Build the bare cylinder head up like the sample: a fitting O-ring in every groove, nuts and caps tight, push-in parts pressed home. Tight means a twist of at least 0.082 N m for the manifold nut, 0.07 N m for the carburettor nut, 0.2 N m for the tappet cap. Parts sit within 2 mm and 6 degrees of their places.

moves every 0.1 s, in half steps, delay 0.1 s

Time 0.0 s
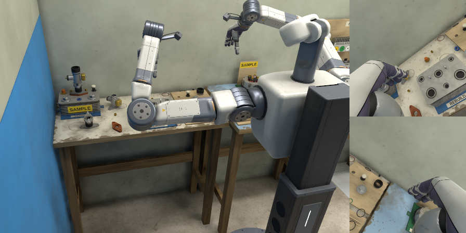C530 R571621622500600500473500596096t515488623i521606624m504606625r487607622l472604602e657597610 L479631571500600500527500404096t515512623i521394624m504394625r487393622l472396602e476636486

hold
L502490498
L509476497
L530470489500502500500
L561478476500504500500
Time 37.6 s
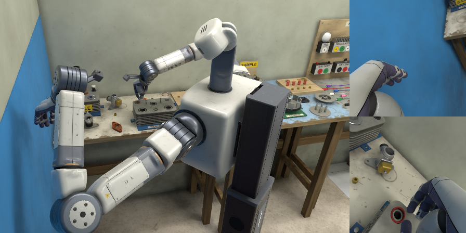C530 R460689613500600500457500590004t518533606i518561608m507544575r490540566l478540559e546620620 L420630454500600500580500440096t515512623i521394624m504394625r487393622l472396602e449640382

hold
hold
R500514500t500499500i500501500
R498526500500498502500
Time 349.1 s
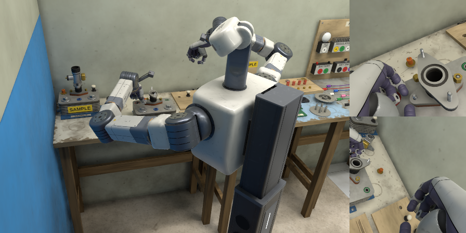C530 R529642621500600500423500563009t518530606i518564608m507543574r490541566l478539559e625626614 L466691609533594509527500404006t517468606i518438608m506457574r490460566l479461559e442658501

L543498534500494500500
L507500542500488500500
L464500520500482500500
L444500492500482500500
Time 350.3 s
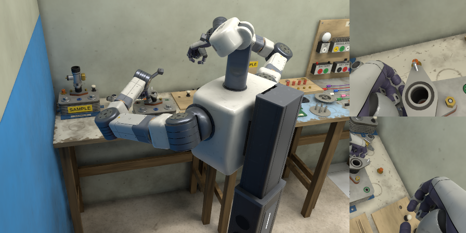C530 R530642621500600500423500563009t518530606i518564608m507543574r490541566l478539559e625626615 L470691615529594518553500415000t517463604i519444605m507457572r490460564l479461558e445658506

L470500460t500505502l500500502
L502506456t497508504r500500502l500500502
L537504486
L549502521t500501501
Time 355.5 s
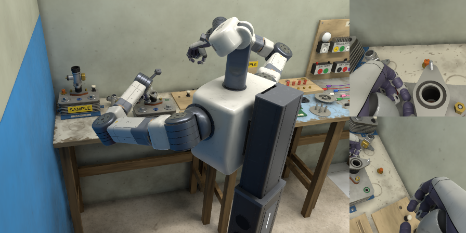C530 R530642621500600500423500563009t518530606i518564608m507543574r490541566l478539559e625626615 L469691613532591527564500424000t518464605i519447607m507457572r490460565l478461558e444662502

L500498500500524500500t502485492i503514490m500500497r500500497l501499497
Lt501490495i502510494m500500497r500500497
L500500500t500492496i502508495m500500497l500500498
Lm500500497r500500497l500500498
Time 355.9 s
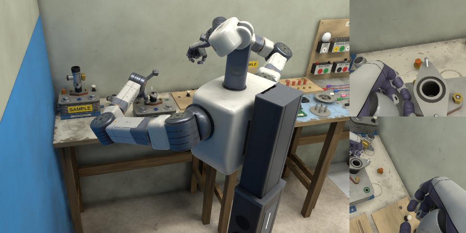C530 R529642621500600500423500563009t518530606i518564608m507543574r490541566l478539559e625626615 L469691612535591522553500415000t518463606i520447608m507457568r491460561l479460555e443661501

Lm500500497l500500498
L496502501500500500500t502491495i499505497m500500497r500499497l500499498
L496502501t502490494i499506496l500499498
Lt502488493i500507495m500499498
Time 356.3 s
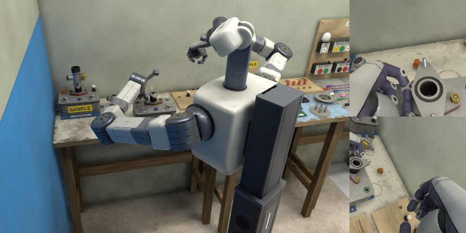C530 R530642621500600500423500563009t518530606i518564608m507543574r490541566l478539559e625626615 L470691612536591522553500415000t518462605i522452605m507457565r491460558l479460552e443661501

Lt502487492i501510493r499499499l500499499
L498502500500500500500t502486491i502511491m500499499
Lt502485492i503512492r499499499
Lt502487494i502510494r500498500
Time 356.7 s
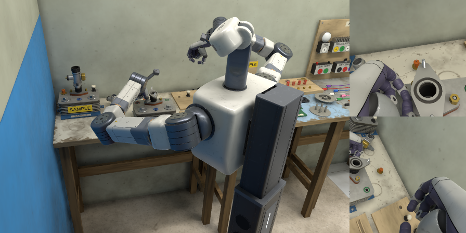C530 R530642621500600500423500563009t518530606i518564608m507543574r490541566l478539559e625626615 L470691613536591522552500415000t518461605i520451606m507455563r490459557l478458551e443661501

Lt502488494m500500501l500500501
L496504499t502489494i502509494r500499501
L494506499t501496497i500501497m500502503r500502502l501502502
L492506499498498500500t500505501i498490500m500501507r500503504l500501503
Lt500511502i498484501m500501505r500502507l500501504
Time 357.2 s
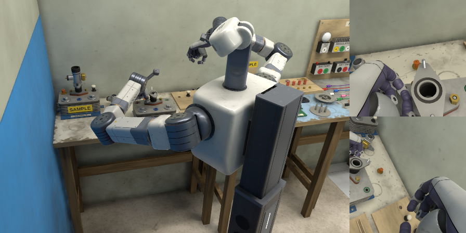C530 R530642621500600500423500563009t518530606i518564608m507543574r490541566l478539559e625626615 L470691613536591522552500415000t518461605i520449605m507457567r490459559l478460553e443661501

Li498485503m500500504l500501504
Lt500508501m499500502r500500504l500500502
Lt500502500i500498501m499499505r500500502l500500502
Lt500500499r500500502
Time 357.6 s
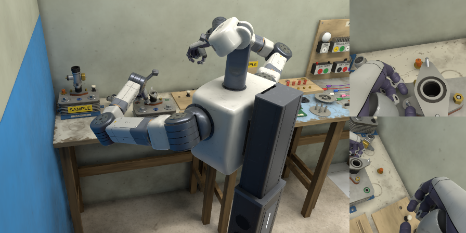C530 R529642621500600500423500563009t518530606i518564608m507543574r490541566l478539559e625626615 L469691612536591522553500415011t518471607i518434608m506457571r490460565l478460557e443661501

Lt500499499i500501499
Ll501500501
Lt500499500
Li500501500
L500496500l500501501
L496486497
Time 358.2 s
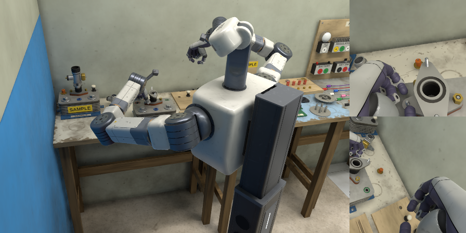C530 R530642621500600500423500563009t518530606i518564608m507543574r490541566l478539559e625626615 L469691612536591522553500415010t518470606i518435608m506456574r490460566l479460559e443661501

L494478497
L493474495
L495478495
hold
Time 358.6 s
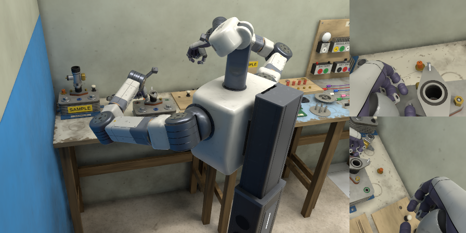C530 R530642621500600500423500563009t518530606i518564608m507543574r490541566l478539559e625626615 L468688612536591522553500415009t518470606i518436608m506456574r490460566l478461559e442659501

hold
hold
L502502502500506502500
L504506503499512504500
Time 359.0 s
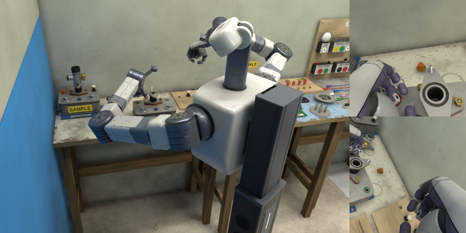C530 R530642621500600500423500563009t518530606i518564608m507543574r490541566l478539559e625626615 L468686612536591521552500415009t518470606i518436608m506456574r490460566l478461559e442658501

L505510505499518506500
L505516505497524506500
L503518505497528508500
L504518503497528508500
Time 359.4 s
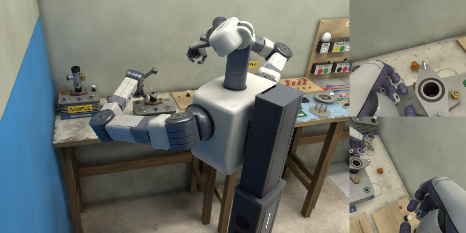C530 R530642621500600500423500563009t518530606i518564608m507543574r490541566l478539559e625626615 L469689612535592515540500409009t518470606i518436608m506456574r490460566l478461559e442658502

L504514503497522506500
L502510500497516504500
hold
hold
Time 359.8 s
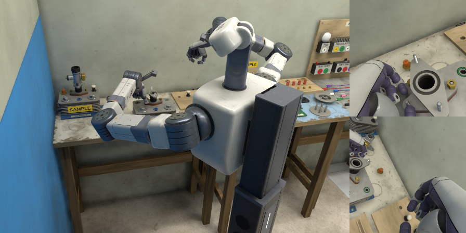C530 R530642621500600500423500563009t518530606i518564608m507543574r490541566l478539559e625626615 L469691612533594509526500404009t518470606i518436608m506456574r490460566l478461559e443658504

hold
L500500500500494500500
L500500500500486500500
L500500500500478500500
L500500500500470500500e496494497
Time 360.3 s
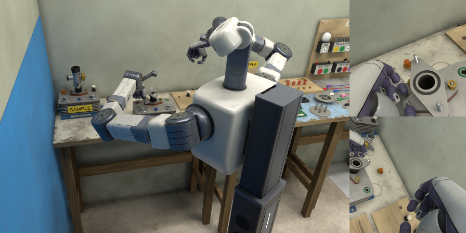C530 R530642621500600500423500563009t518530606i518564608m507543574r490541566l478539559e625626615 L469691612532594510531500405009t518470606i518436608m506456574r490460566l478461559e443658503

L500500498500466502500
L500500498500468500500
L500500500500474500500
L502500502500482500500t500499500
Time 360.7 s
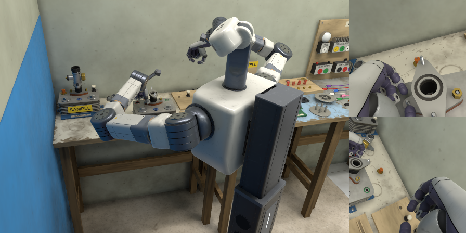C530 R530642621500600500423500563009t518530606i518564608m507543574r490541566l478539559e625626615 L469691612529594518552500415009t518470606i518436608m506456574r490460566l478461559e443658503

L509500506500490500500t500496498i500504498m500500499r500500499
L514502511t500498500i500503500m501500500
L511502520t500495498i501505498m500500499l501500499
L498502522t500501501i500499501m500500501l501500500
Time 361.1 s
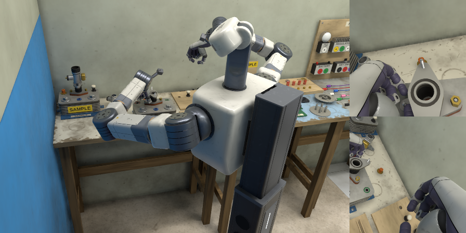C530 R530642621500600500423500563009t518530606i518564608m507543574r490541566l478539559e625626615 L470691613528594520558500418006t518468605i518438607m506456574r490460566l478461559e444658505

L473500502t501496499i501504499m500500499r500500499l500500499
L458500474t500502501i499499501m500500501r500500501l500500501
L473500457
L498502455t495505501i499496501
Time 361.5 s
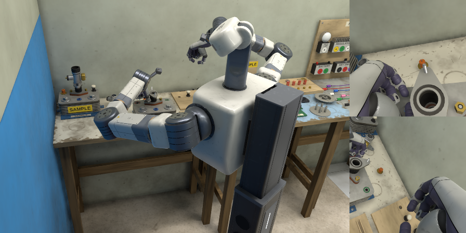C530 R530642621500600500423500563009t518530606i518564608m507543574r490541566l478539559e625626614 L467691614528594520557500418003t523466606i518440607m506456574r490460566l479461559e443658503

L525506482
L547500520t498500500i500501500e519496530
L529500544t500496499i501504499m500500499r500500499l500500499
L493500541t501491496i502509496m500500497r500500497l500500498
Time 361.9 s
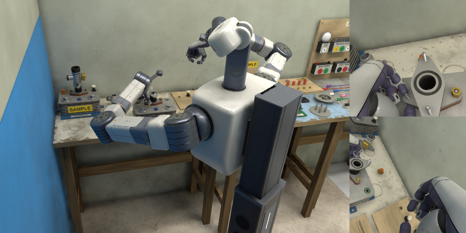C530 R529642621501600500422500563009t518530606i518564608m507543574r490541566l478539559e625626615 L472691612528594520558500418007t517469607i518438608m506456574r490460566l479461560e445658506

L459500511t503486494i502511494l501500497
L449500479t502500501i499498502m500500501r500500501l500500501
L473500457t500505502i499494504
L506506454t498509504l500500502
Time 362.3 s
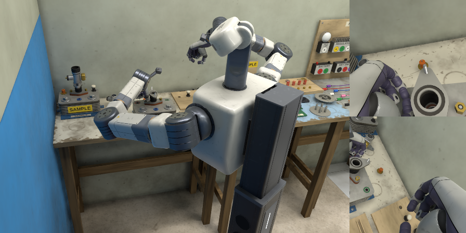C530 R530642621500600500423500563009t518530606i518564608m507543574r490541566l478539559e625626614 L466691613528594520558500418000t519461604i519444606m506456573r490460565l479461558e443658502

L541502487
L549500523t500501501e519496532
L529500546
L500500547
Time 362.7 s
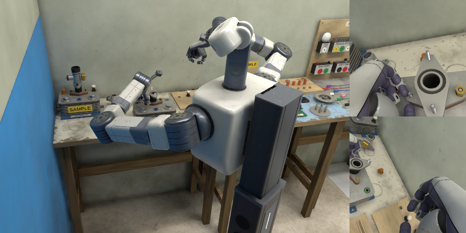C530 R529642621501600500422500563009t518530606i518564608m507543574r490541566l478539559e625626615 L470691610528594520558500419006t518468606i518437609m506456574r490460566l479461560e443659503

L460498518500512500500
L450498485500524500500
L466500462502528500500
L492502454500528502500
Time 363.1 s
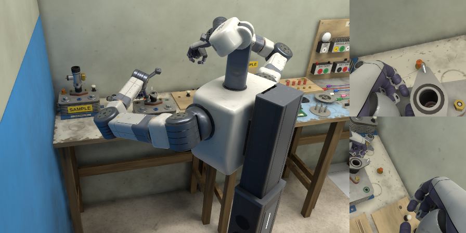C530 R530642621500600500423500563009t518530606i518564608m507543574r490541566l478539559e625626614 L468691615530594517551499414006t522469608i518439608m506456574r490460566l479461560e444658505

L524506476500530500500t494498498
L551502511500532498500t498499499
L540500537500532498500
L522500546500534500500t501500500
